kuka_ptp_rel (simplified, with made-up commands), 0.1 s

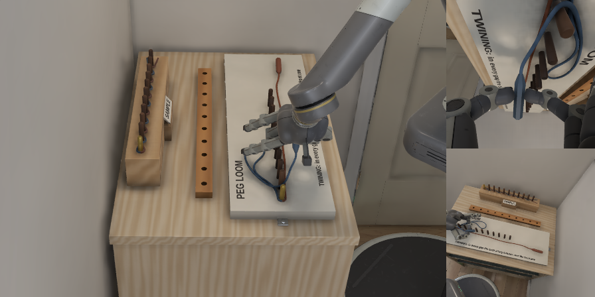R joints -59 26 13 111 -62 80 29, 344 349 900, 38 -43 -82, 74 67 0, 13, tips 0 -21 158, 30 117 164, 0 15 160, -30 111 167. Torso joints 668. Base. Camera -328 1425 1862, 50 -60 -62, -76 -65 2

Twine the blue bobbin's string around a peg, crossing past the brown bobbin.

PTP_REL {A1 3.51, A2 -1.74, A3 -0.63, A4 2.00, A5 1.73, A6 -3.95, A7 -2.28}
GRIP(0.0)
